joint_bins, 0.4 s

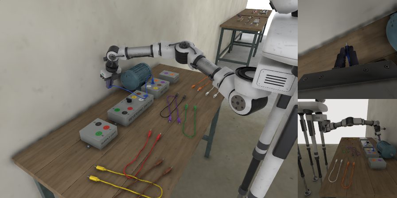R joints 29 107 -110 58 -77 68 40, 971 -30 108, 32 -6 -95, -21 -98 -1, 12. Torso joints 599. Base. Camera 232 741 646, 44 -73 -52, -86 -52 0

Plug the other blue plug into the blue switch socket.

115 132 129 95 149 172 153 0 128 128 128 128
